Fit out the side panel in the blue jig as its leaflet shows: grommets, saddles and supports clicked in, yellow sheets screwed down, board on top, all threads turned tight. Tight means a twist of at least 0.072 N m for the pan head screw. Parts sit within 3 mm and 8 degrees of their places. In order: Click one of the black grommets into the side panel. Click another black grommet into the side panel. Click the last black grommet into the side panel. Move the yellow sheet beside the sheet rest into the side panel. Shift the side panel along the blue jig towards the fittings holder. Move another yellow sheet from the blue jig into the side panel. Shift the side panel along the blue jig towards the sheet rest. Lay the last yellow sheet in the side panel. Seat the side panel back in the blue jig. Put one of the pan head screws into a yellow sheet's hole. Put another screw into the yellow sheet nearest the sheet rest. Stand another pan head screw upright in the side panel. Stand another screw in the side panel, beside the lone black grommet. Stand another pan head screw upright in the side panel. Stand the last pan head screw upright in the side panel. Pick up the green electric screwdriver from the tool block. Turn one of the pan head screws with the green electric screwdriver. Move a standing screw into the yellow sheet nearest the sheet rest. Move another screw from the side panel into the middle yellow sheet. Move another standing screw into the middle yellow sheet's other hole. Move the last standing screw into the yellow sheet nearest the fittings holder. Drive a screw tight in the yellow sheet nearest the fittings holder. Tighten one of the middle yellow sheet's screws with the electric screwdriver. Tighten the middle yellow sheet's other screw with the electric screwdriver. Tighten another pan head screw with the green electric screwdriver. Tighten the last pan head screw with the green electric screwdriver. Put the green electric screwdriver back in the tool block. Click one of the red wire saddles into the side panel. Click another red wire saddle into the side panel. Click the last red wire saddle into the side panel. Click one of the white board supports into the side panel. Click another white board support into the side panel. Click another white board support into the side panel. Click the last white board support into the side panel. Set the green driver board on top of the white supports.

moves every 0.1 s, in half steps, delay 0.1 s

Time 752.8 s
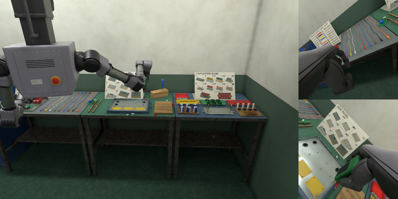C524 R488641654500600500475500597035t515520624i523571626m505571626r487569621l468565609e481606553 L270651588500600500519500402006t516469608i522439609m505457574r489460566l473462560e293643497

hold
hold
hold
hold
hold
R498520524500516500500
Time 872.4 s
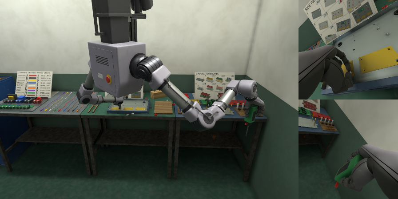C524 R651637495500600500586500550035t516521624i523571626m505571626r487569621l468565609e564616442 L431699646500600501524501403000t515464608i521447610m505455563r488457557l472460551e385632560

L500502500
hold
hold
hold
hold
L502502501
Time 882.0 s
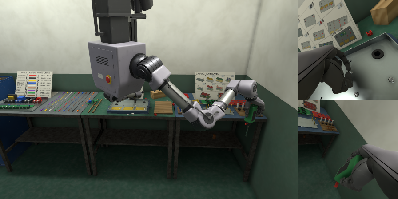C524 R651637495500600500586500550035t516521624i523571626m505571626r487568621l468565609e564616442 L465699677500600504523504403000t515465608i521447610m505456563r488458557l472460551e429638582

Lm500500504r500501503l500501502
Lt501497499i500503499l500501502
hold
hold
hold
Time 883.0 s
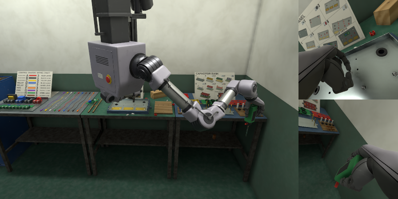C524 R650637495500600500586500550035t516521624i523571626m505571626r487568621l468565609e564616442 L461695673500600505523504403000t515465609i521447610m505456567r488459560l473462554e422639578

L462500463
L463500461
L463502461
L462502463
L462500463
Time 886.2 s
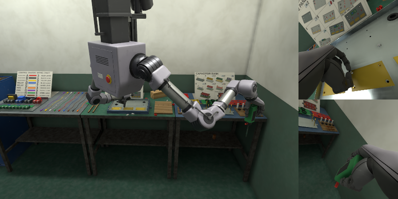C524 R651637495500600500586500550035t516521624i523571626m505571625r487568621l468565609e564616442 L441699654496600494523495403000t515465609i521447610m505456567r488459560l473462554e399638568

Lt501496498m500501501
Lm500501500
Lt501495498i500504498m500500499l500499499
Lt501496499i500502499
hold
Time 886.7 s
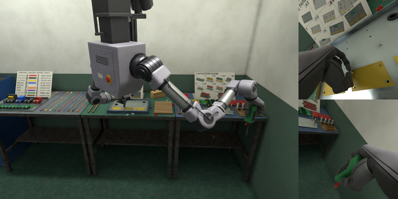C524 R651637495500600500586500550035t516521624i523571626m505571625r487568621l468565609e564616442 L441699654496600494523495403000t515465608i521447610m505456568r488459560l473462554e399638568

L501502498t501496498i500503498m500500501l500500501
Lt501496498i500504498
Lt501495498m500500499r500499499l500500499
Rt503544481r501493498 Lt501495497i500505497m500500498r500499498
L501502498t501494497m500500497l500499498
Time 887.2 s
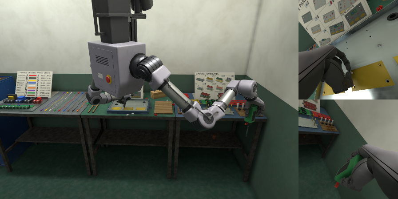C524 R651637495500600500586500550035t516521624i523571626m505571625r487568621l468565609e564616442 L441699654496600494523495403000t515464608i521447610m505456567r488459560l473461554e399638568

Lr500499498l500499498
Lt501495498m500499498
Lt501494497
Lr500500499
Lm500500499
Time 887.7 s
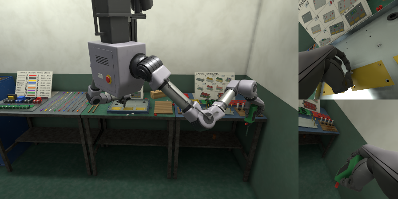C524 R651637495500600500586500550035t515521624i523571626m505571625r487569621l468565609e564616442 L441699654496600494523495403000t515464608i521447610m505455564r488457557l472460551e399638568

hold
hold
L501500498
L501498498
L502498499t501496498i500504498m500500501
L502496501t501497499i500503499m500501502r500501502l500501501
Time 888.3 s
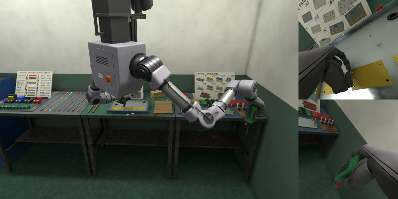C524 R651637495500600500586500550035t515521624i523571626m505571625r487569621l468565609e564616442 L441699654496600494523495403000t515464608i521447610m505455563r488457556l472460551e399638567

Lm500501503r500501503l500501502
Rt505544482 Lm500501503l500501503
Lm500500503r500501502
hold
hold
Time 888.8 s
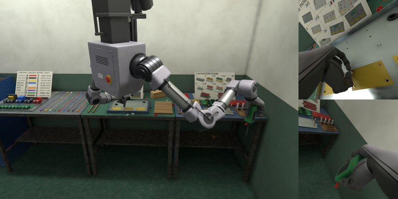C524 R651637495500600500586500550035t515521624i523571626m505571625r487569621l468565609e564616442 L441698654496600494523495403000t515465608i521447610m505456567r488458559l473461554e399638568

L502500501
hold
L501500502
L501498502
hold
hold
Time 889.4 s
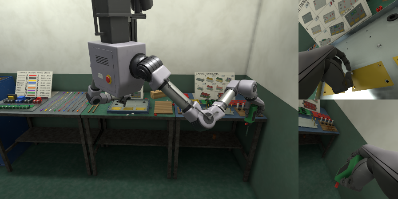C524 R651637495500600500586500550035t515521624i523571626m505571625r487569621l468565609e564616442 L441698654496600494523495403000t515465608i521447610m505456568r488459560l473461554e399638568

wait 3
L502502501
L502504501
Rt506544481
L500502500
L500502500
hold
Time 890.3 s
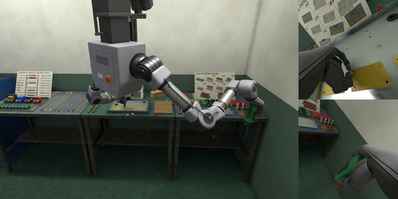C524 R651637495500600500586500550035t516521624i523571626m505571625r487568621l468565609e564616442 L441699654496600494523495403000t515465608i521447610m505456568r488459560l473461554e400638568

hold
hold
hold
L500502500
hold
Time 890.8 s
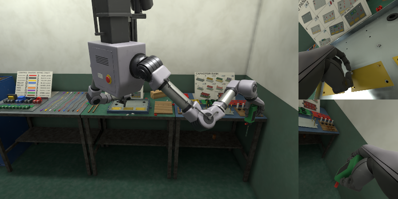C524 R651637495500600500586500550035t516521624i523571626m505571625r487568621l468565609e564616442 L441699654496600494523495403000t515464608i521447610m505456568r488459560l473461554e400638568

L501502498
L501504498
hold
L502500501
hold
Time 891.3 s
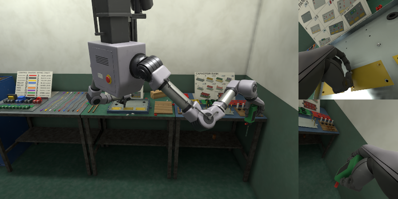C524 R651637495500600500586500550035t516521624i523571626m505571625r487568621l468565609e564616442 L441700654496600494523495403000t516464608i521447610m505456568r488459560l473461554e400638567

hold
hold
L500502500
hold
L500502500
L502502501
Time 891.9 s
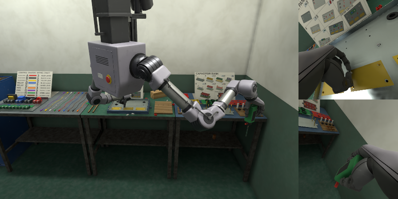C524 R651637495500600500586500550035t516521624i523571626m505571625r487568621l468565609e564616442 L441700654496600494523495403000t516464608i521447610m505456568r488459560l473461554e400638568

L502502501i500503498r500500501
hold
Rt504544481 Lt501496498
Li500502499
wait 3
L500500500t501497499
Lt500499500i500501500
Lt500501500i500499500
hold
Lt500502500i500498500
Lt500504500i500494500m500500503r500500502l500501502
Lt500506500i501492500m500500504r500501504l500501503
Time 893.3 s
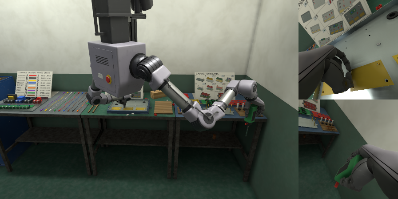C524 R651637495500600500586500550035t516521624i523571626m505571625r487568621l468565609e564616442 L441700654496600494523495403000t515466609i521446610m505456568r489459561l473461554e400638567

Lt500504500m500500505r500501504l500501504
Lt500501500
Lt500499500m500500502r500500502l500500502
Lm500500501l500500501
L502492501
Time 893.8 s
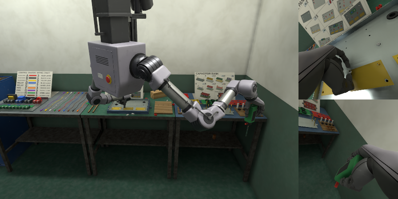C524 R651637495500600500586500550035t516521624i523571626m505571625r487568621l468565609e564616442 L441700654496600494523495403007t515470609i522438610m505456573r489460566l473462559e400638567

L502482501i500499500m500500501
L500472500t500501500
L498468499
L500478500
hold
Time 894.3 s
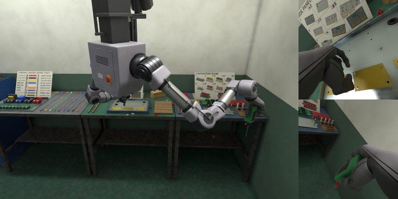C524 R651637495500600500586500550035t516521624i523571626m505571625r487568621l468565609e564616442 L441694654496600494523495403008t515470609i522437610m505456574r489460566l473462559e397637568

Rt503544482
hold
L504500501
L524502510502500499500
L548506521507500498500
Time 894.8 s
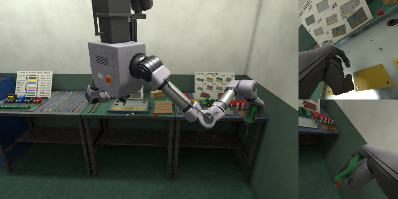C524 R650637495500600500586500550035t515521624i523571626m505571625r487569621l468565609e564616442 L442694654496600494523495403009t515471609i522437610m505456574r489460566l473462559e397637569

L560506524507500498500
L558506523507500498500
L556506525507500496500
L556506523507500496500
L558504523507500498500
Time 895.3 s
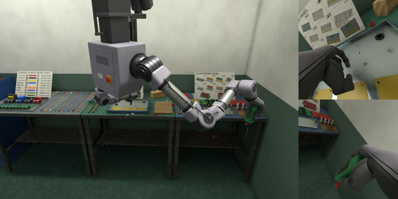C524 R651637495500600500586500550035t515521624i523571626m505571625r487569621l468565609e564616442 L457695661499600500523501403009t515471609i522437610m505456574r489460566l473462559e414641570

L554504522507500498500
L533502515505500497500
hold
hold
hold
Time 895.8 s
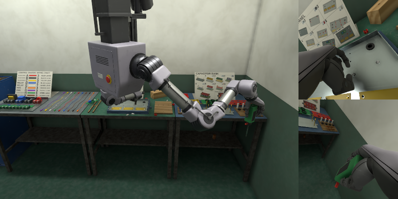C524 R650637495500600500586500550035t515521624i523571626m505571625r487569621l468565609e564616442 L466696665500600504523504403009t515471609i522437610m505456574r489460566l473462559e425642572

L500510500
L500522500
L501524498
L502520499
L502512501
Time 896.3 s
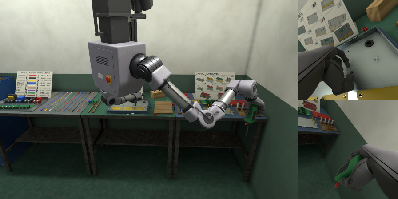C524 R651637495500600500586500550035t515521624i523571626m505571625r487569621l468565609e564616442 L466700665500600504523504403009t515471609i522437610m505456574r489460566l473462559e426642572

hold
L500500500
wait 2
Rt505544482 L500504500
L500508500
L501508498
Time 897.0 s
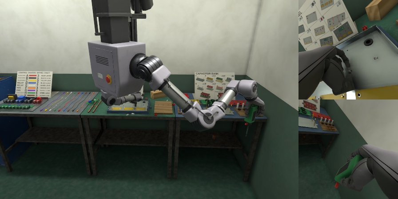C524 R651637495500600500586500550035t515521624i523571626m505571625r487569621l468565609e564616442 L466702665500600504523504403009t515471609i522437610m505456574r489460566l473462559e426642572

Li500500499
hold
Lt501498501i500502500
Lt500495501i499505500
hold
Li500505500
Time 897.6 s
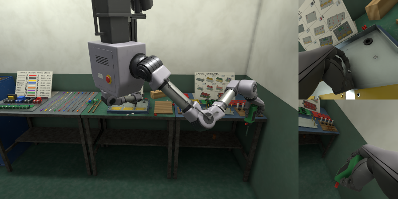C524 R651637495500600500586500550035t516521624i523571626m505571625r487569621l468565609e564616442 L466702665501600504523504403004t515467608i522441610m505456574r489460566l473462559e426642572

Lt500498500i499505500
Li499505500
Lt500498501i500501500
Lt500501501i500501500
Lt501499499i500503498m500500499r500500499
Lt501498498i500505497m500500497r500500497l500500498
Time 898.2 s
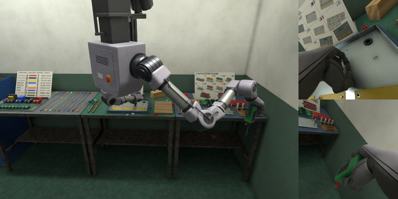C524 R651637495500600500586500550035t516521624i523571626m505571625r487569621l468565609e564616442 L466702665501600504523504403000t515464608i522445610m505456574r489460566l473462559e426642572

hold
L501502498t500497499m500500497r500500497l500500497
Lt500496499m500500497r500500497
Li499505498m500500497l500500498
Lm500500497r500500497l500500498
hold
Lm500500497r500499497l500499498
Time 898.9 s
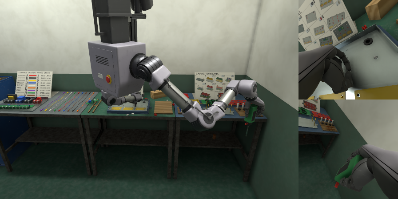C524 R651637495500600500586500550035t516521624i523571626m505571625r487569621l468565609e564616442 L466702665500600504523504403000t515464607i522446609m505456569r489460561l473462555e426642572

hold
L501498498m500500497r500499498l500499498
L500494500
L500488500
L500482500m500499498r500499499l500499499
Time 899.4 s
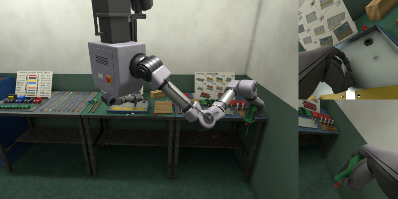C524 R651637495500600500586500550035t516521624i523571626m505571625r487569621l468565609e564616442 L466702665500600504523504403000t515464608i521446610m505456564r488459557l473461552e426642572

L502478501
L502478501m500499499r500499499l500499499
L502484501t501498499i500502498m500500501r500500501
L500494500m500501503r500500502l500501502
Li500502499m500501504r500501503
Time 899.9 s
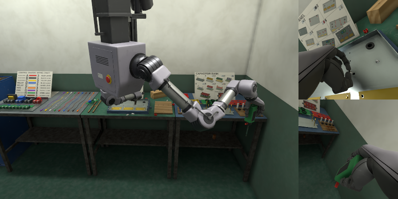C524 R651637495500600500586500550035t516521624i523571626m505571625r487569621l468565609e564616442 L466697665500600504523504403000t515464608i521447610m505455562r488458556l472460551e425642572

Lr500501503l500501503
L501500498
L495494486
L491488471
L486492457
